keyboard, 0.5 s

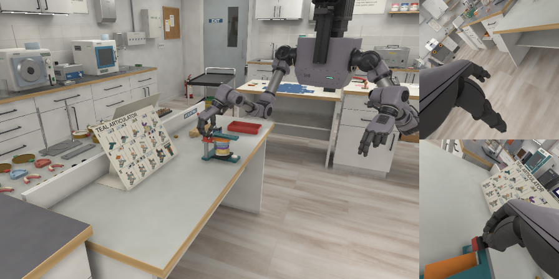R -12 493 1324, -2 100 -2, -90 -3 -43, 2, tips 18 43 121, 21 57 124, 5 63 126, -12 43 56, -28 40 51. L 620 436 998, 0 100 0, 76 1 65, 96, tips 15 10 124, 26 -103 125, 5 -104 125, -11 -40 66, -27 -37 59. Base. Camera 650, 0 37 93, 100 0 0

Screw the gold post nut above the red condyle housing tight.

R> a4 r33 s5 x2 thumb 1 6 -1 index 0 -3 0 middle 0 -2 -1 ring 0 1 -1 little 0 1 -1
